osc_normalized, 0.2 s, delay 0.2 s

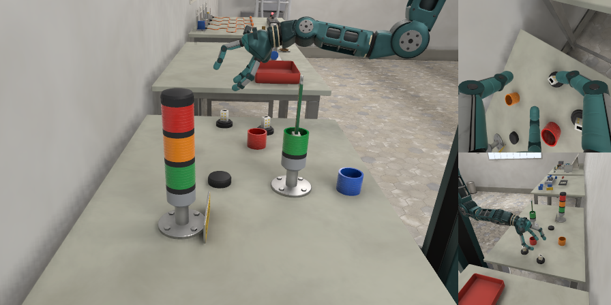R 619 6 153, 64 9 -76, -76 -10 -65, 80, tips 0 -49 153, 42 24 153, -42 24 153. Base. Camera 419 1092 424, 16 -89 -42, -98 -19 2

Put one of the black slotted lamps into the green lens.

[-0.001, 0.000, -0.118, 0.000, 0.000, 0.000, -0.09, 0.000, 0.000, 0.000, 0.000, 0.000, 0.000, 0.000, 0.000, 0.000, 0.000, 0.000, 0.000]
